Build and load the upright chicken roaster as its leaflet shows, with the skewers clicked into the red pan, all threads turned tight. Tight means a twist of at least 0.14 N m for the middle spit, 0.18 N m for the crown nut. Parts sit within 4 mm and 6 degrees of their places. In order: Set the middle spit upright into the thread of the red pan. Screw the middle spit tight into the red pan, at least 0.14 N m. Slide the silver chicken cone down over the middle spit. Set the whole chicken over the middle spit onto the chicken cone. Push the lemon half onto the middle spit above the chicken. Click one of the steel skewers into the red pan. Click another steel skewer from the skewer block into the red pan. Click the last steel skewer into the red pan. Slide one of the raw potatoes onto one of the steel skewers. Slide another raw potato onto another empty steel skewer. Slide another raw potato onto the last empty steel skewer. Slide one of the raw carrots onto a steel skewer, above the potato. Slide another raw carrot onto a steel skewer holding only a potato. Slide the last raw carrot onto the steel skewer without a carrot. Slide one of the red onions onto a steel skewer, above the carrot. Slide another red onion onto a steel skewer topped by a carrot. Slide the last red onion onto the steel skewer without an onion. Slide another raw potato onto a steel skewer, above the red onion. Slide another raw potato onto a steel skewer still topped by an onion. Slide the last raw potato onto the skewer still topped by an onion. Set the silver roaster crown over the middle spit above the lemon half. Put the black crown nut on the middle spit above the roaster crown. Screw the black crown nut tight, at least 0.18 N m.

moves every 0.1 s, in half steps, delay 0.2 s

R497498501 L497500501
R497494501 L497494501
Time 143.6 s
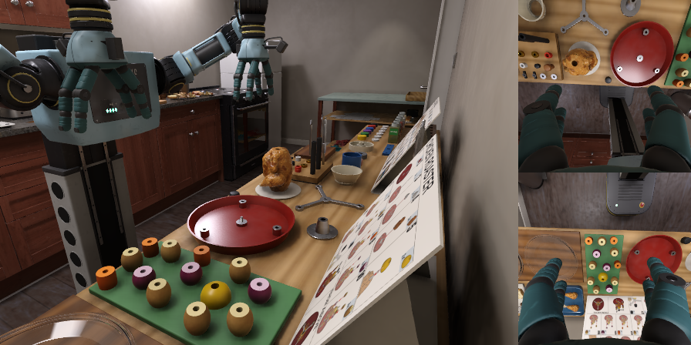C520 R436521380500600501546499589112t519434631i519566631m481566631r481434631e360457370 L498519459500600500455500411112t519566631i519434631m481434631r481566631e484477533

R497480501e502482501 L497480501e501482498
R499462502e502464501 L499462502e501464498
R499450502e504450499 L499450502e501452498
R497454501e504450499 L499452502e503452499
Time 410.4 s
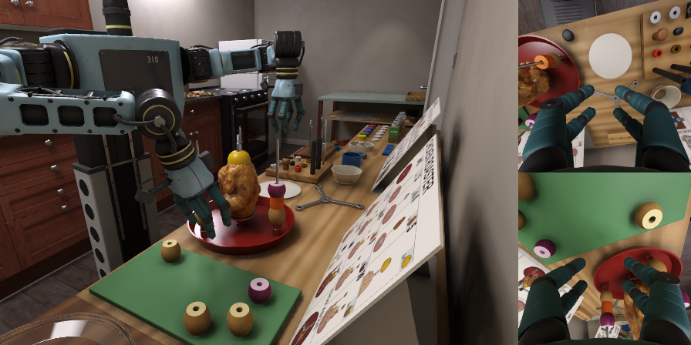C520 R479571373526595516449499586051t518467631i519533631m481534631r481466631e392509348 L520544466500600500566500575027t518521631i519478631m481479631r481521631e511497542

R562530428495582509500
R544532448495562507500
R527524467499538504500
R514516484499522502500
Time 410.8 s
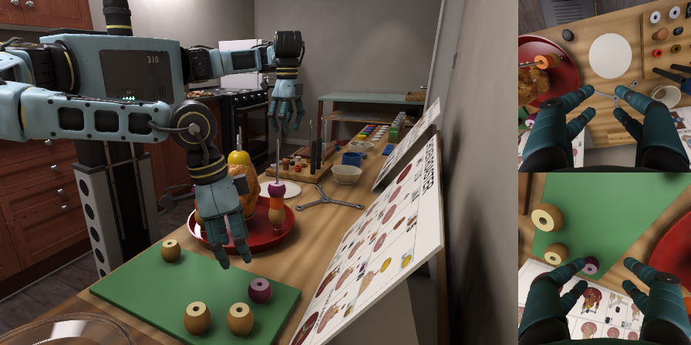C520 R491576359522597500501500600051t518467631i519534631m481534631r481467631e404511351 L521544466500600500566500575027t518521631i519478631m481479631r481521631e511496542

R506506494
R501502498498504499500
hold
hold
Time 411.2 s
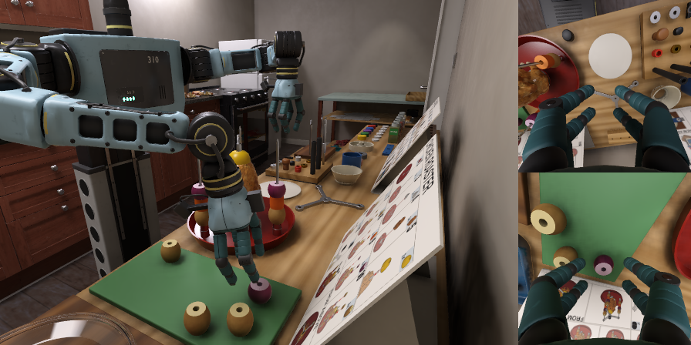C520 R494579356520598497515500599051t518467631i519534631m481534631r481467631e407512353 L520544466500600500566500575027t518521631i519478631m481479631r481521631e511497542

hold
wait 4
R498526499e507508505
R498554499e512518508
R498568499e513524511
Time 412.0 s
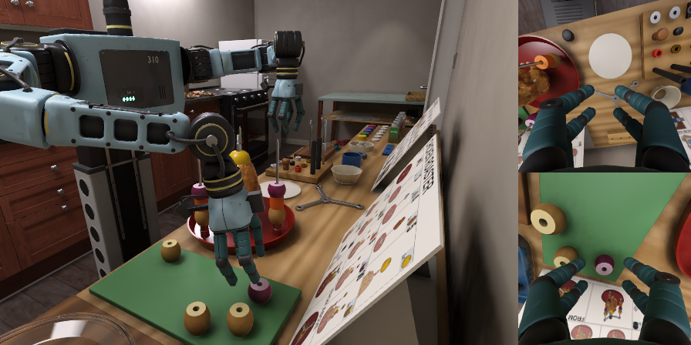C520 R494579355521598496515500599051t518467631i519534631m481534631r481467631e407512353 L520544466500600500566500575027t518521631i519478631m481479631r481521631e511496542

R497562501
R497540501
hold
hold
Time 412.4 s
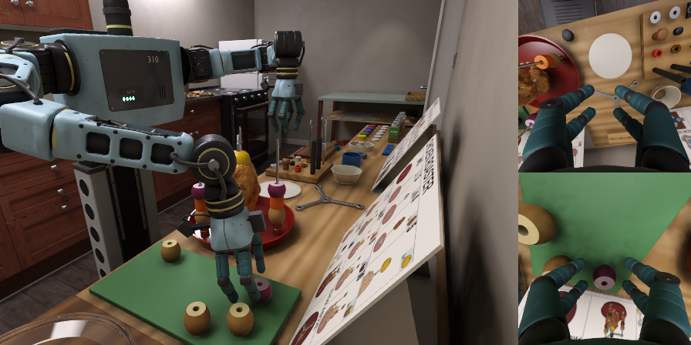C520 R494590355520598497515500599051t518467631i519534631m481534631r481467631e409516354 L521544466500600500566500575027t518521631i519478631m481479631r481521631e511496542

hold
hold
Rt500508500i500494500m500496501r500504501
hold
Ri500494500m500496500r500505500
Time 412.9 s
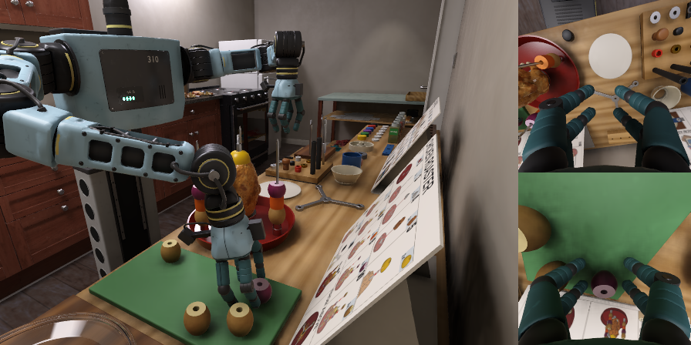C520 R494591355521598496515500599050t518467631i519533631m481534631r481467631e409516355 L520544466500600500566500575027t518521631i519478631m481479631r481521631e511496542

Ri500495500m500495500r500505500
Rm500495500r500505500
Rm500495500r500505500
Rm500495500r500505500
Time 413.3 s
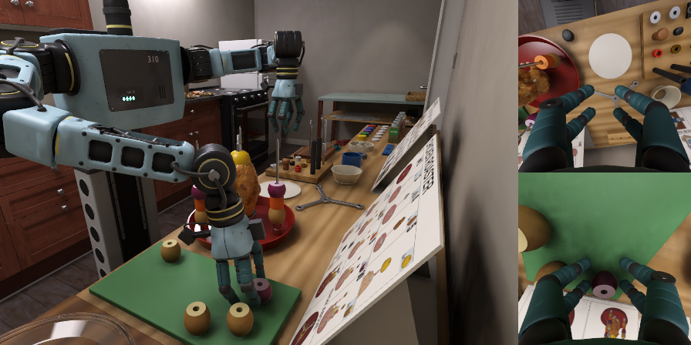C520 R494591355521598496515500599036t518474631i519527631m481529631r481472632e409516355 L520544466500600500566500575027t518521631i519478631m481479631r481521631e511496542

Rm500495500r500506499
hold
Rm500495499
hold
hold
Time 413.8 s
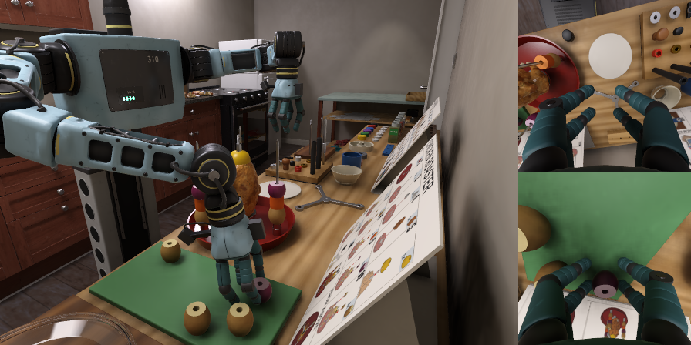C520 R494591355521598496515500599035t518475631i519525631m481526632r481475632e409516355 L520544466500600500566500575027t518521631i519478631m481479631r481521631e511496542

R497466503
R497430509
R496400530500502500500
R491388554502506501500
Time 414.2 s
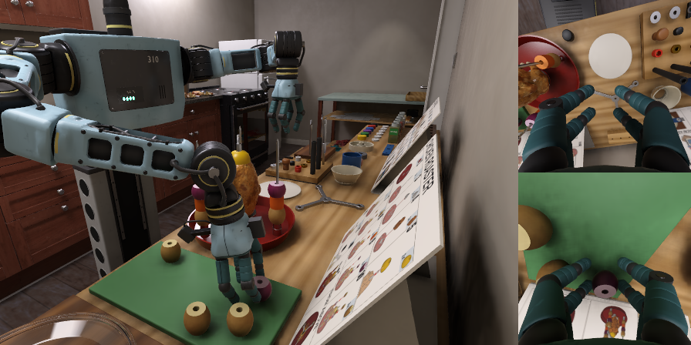C520 R494586356521598496515500599035t518475631i519525631m481526632r481475632e408514354 L521544466500600500566500575027t518521631i519478631m481479631r481521631e511496542

R489384579502508501500e498452493
R487382591500512500500e505450498
R486382599500512500500e516446503 Le501496498
R485380603502512501500
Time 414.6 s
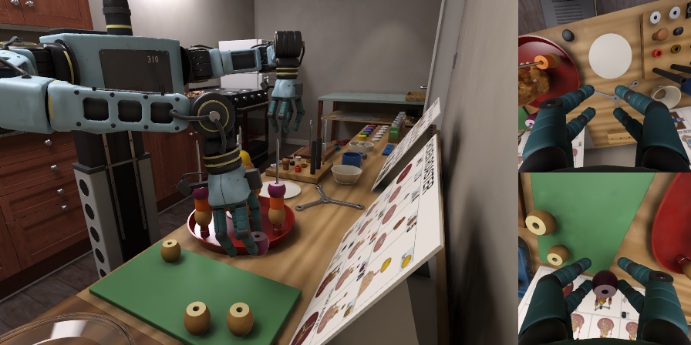C520 R493567367521598496519500598035t518475631i519525631m481526632r481475632e407506352 L520544466500600500566500575027t518521631i519478631m481479631r481521631e511496542

R486380605501512503500
R486380605501512503500
R486386610502512501500
R484394615502512501500e546446533
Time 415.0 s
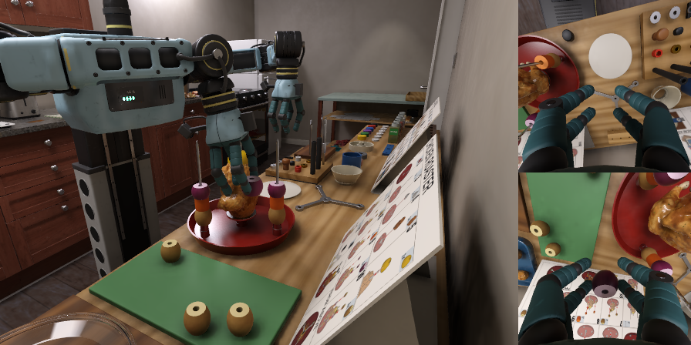C520 R491547384520598494526500597035t518475631i519525631m481526632r481475632e411497354 L520544466500600500566500575027t518521631i519478631m481479631r481521631e511496542

R482412627500512500500e556446545
R480430639500514500500e562450554
R479456650500514500500e567464562
R479474654502512501500e570470572
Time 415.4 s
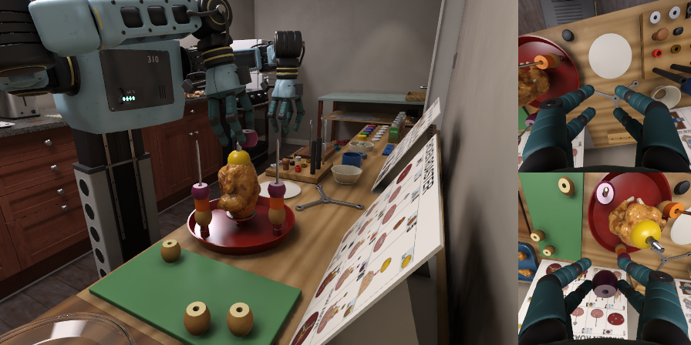C520 R488531405520598492533501594035t518475631i519525631m481526632r481475632e419488361 L520544466500600500566500575027t518521631i519478631m481479631r481521631e511496542

R479490656502512501500e570474582
R480496652502512501500
R480500633503510499500
R483500607503508499500
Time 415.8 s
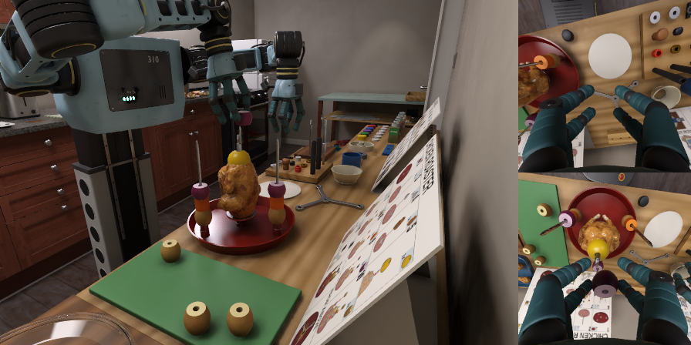C520 R486528432519598491541501591035t518475631i519525631m481526632r481475632e432483374 L521544466500600500566500575027t518521631i519478631m481479631r481521631e511496542

R488500570
R493498538
R495498515
hold
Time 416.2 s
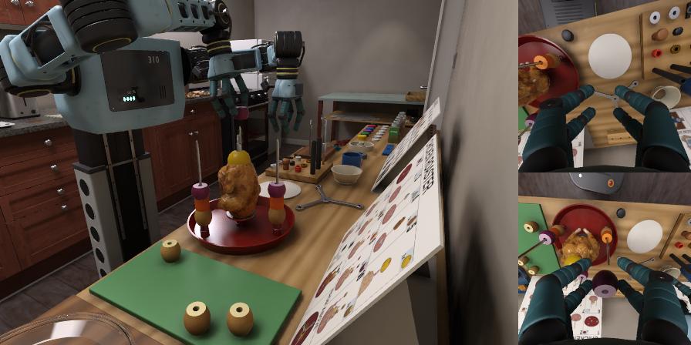C520 R484528446519598491544500590035t518475631i519525631m481526632r481475632e437481384 L521544466500600500566500575027t518521631i519478631m481479631r481521631e511496541

hold
hold
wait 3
R496518501
R495536502500502500500
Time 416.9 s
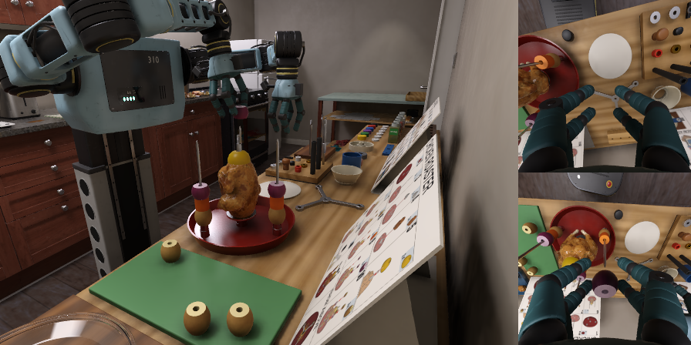C520 R484528447519598491544500590035t518475631i519525631m481526632r481475632e438481384 L521544466500600500566500575027t518521631i519478631m481479631r481521631e511496542

R492544504
R495542502
R496538501
R496540499499500497500
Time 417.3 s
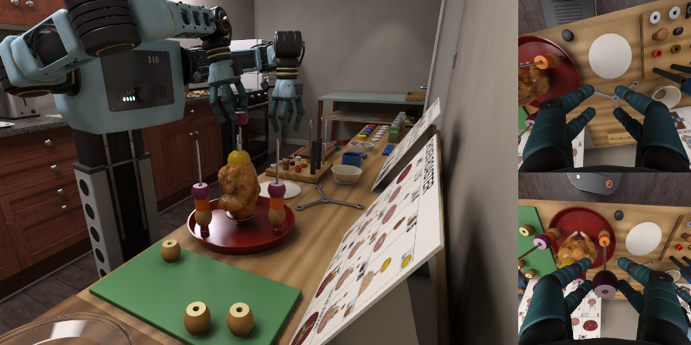C520 R483534447518598491544500590035t518475631i519525631m481526632r481475632e438484384 L521544466500600500566500575027t518521631i519478631m481479631r481521631e511496542

R496552501495500490500
R496566501490500480500
R493580502487500472500
R493588502487500472500e510512514
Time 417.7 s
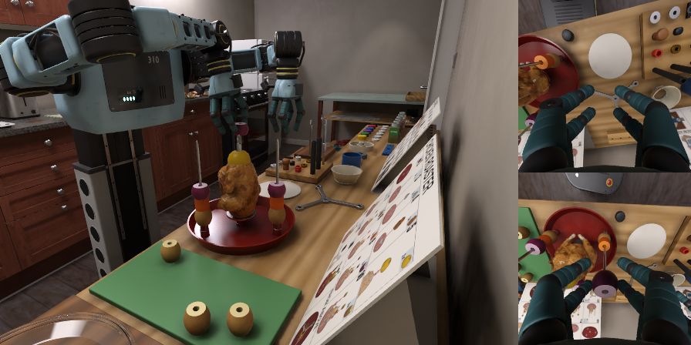C520 R483542447521597489545500589035t518475631i519525631m481526632r481475632e439487384 L521544466500600500566500575027t518521631i519478631m481479631r481521631e511496542

R495596502490498480500
R496600499
R496586499
R496562499501500498500
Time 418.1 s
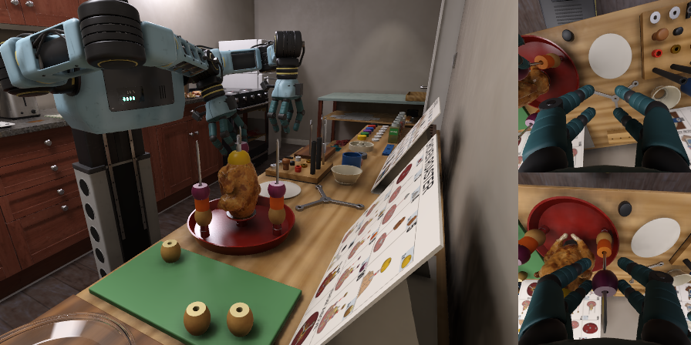C520 R483557447535592482545500590035t518475631i519525631m481526632r481475632e441491386 L520544466500600500566500575027t518521631i519478631m481479631r481521631e511496542

R496534501
R496514501
hold
hold
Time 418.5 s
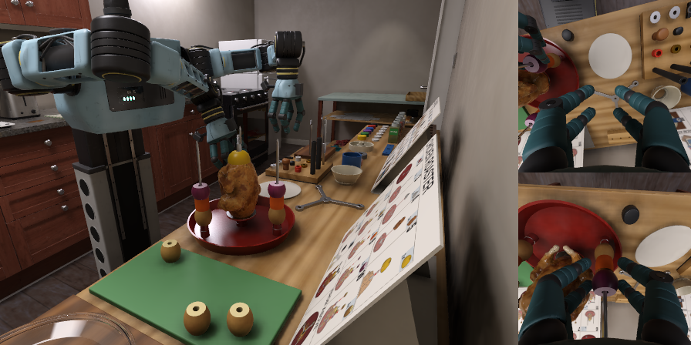C520 R483568447536591482544500590035t518475631i519525631m481526632r481475632e442495387 L521544466500600500566500575027t518521631i519478631m481479631r481521631e511496541

R498500499
hold
Rm500498500r500502500
Rm500501500r500499500
Rt500498500i500502500m500502500r500498500
Rt500495500i500505500m500504500r500496500
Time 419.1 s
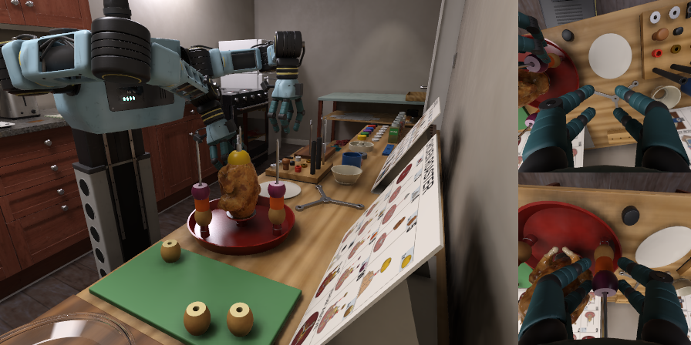C520 R483568447536591482544500590035t518475631i519525631m481527632r481474632e442495387 L521544466500600500566500575027t518521631i519478631m481479631r481521631e511496541

Rt500493500i500508500m500508500r500492500
Rm500506499r500493499
Rm500503499r500496499
hold
hold
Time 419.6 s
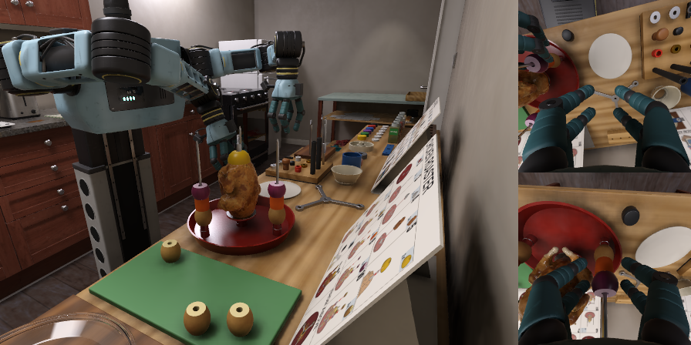C520 R483568447536591482544500590048t518468631i519532631m481533632r481468632e442495387 L521544466500600500566500575027t518521631i519478631m481479631r481521631e511496541

R496498499
R482490502500498500500
R455476507500496500500
R436452494500488500500
R432426463500478500500
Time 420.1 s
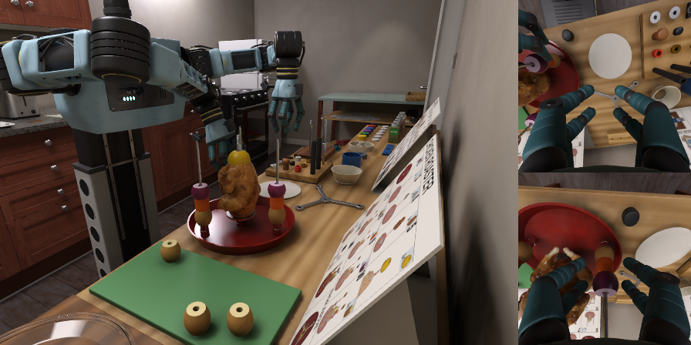C520 R481566448536592482544500590050t518467631i519533631m481533631r481467631e442494387 L521544466500600500566500575027t518521631i519478631m481479631r481521631e511496542

R441404428499470502500
R449392405499464502500e397440383
R455390395499460502500
R456390391499458502500
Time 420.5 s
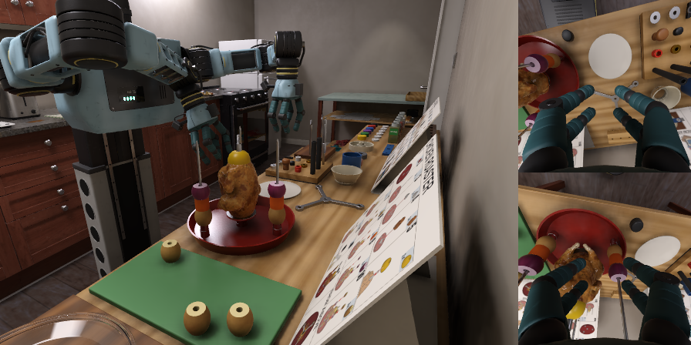C520 R471552439538592489529500596050t518467631i519533631m481533631r481467631e431486372 L521544466500600500566500575027t518521631i519478631m481479631r481521631e511496541

R454396384499458502500
R451408374497456503500
R446428364497456503500
R445452357497456503500
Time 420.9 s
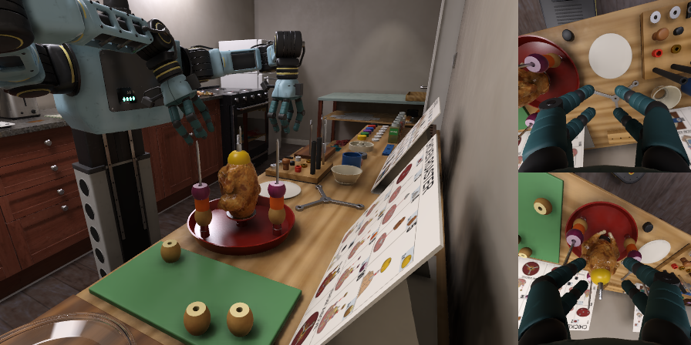C520 R463534420539592499504500600050t518467631i519533631m481533631r481467631e404482354 L521544466500600500566500575027t518521631i519478631m481479631r481521631e511496542

R442480352499458502500
R442506352499458502500
R448544367499460502500
R459586394497464503500
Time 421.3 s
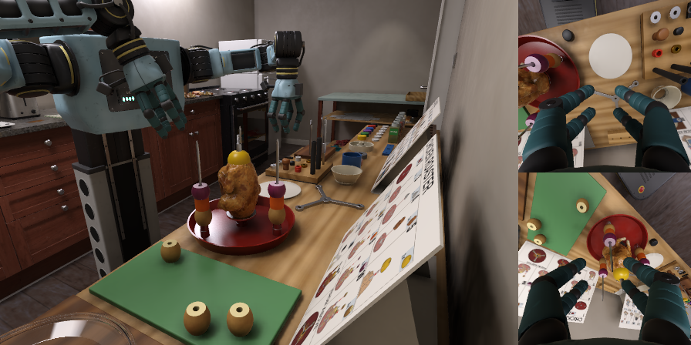C520 R454529395538592509478499598050t518467631i519533631m481533631r481467631e372492347 L520544466500600500566500575027t518521631i519478631m481479631r481521631e511496542

R474624431497472501500
R486646463497480501500
R493654485497486501500e487530502
R495654496497488501500
